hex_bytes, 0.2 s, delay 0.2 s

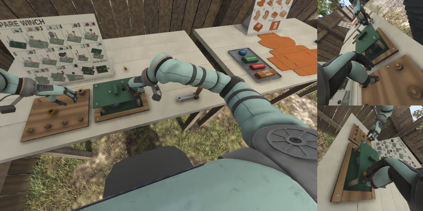R -84 389 284, -8 99 9, -97 -10 23, 9, tips 13 29 104, 20 50 105, 5 50 105. L -380 412 247, 0 100 0, -85 0 -52, 26, tips 13 -20 105, 20 -59 106, 5 -59 106. Base. Camera 499, 3 87 50, 100 -4 0

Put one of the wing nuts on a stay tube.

800800800800800800D927FF7F080180581380780A821803800800800800800800AE0800800800800800800800800800800800800
